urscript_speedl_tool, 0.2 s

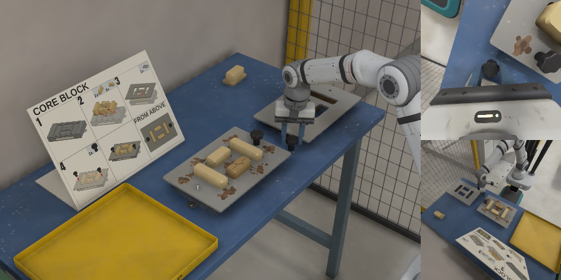R 235 1068 1445, 0 100 0, -100 0 9, 37. Base. Camera 1124, 0 59 80, 100 1 0

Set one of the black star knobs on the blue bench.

speedl(in_tool([-0.002, -0.002, 0.066, 0.01, -0.01, 0.21]), a=5)
rq_move(253)
set_base([0.000, 0.000, 0.00])
